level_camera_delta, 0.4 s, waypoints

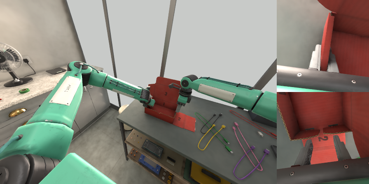R 276 452 464, -4 100 2, 48 0 88, 45. L 92 528 579, 27 83 49, 87 0 -49, 9. Base. Camera 547, 0 56 83, 100 0 0

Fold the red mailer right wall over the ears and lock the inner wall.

R522498482498543498455 L500512502502500499491 B500500500
